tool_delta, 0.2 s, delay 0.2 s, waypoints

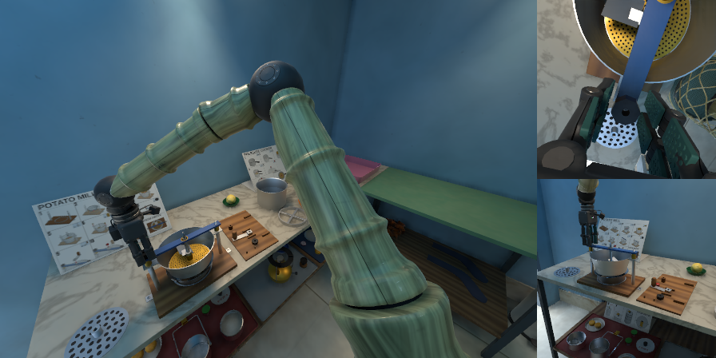R -403 472 412, 1 100 0, 68 0 -74, 40. Camera 675, 0 45 90, 100 0 0

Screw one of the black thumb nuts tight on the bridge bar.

R499499500500500404500
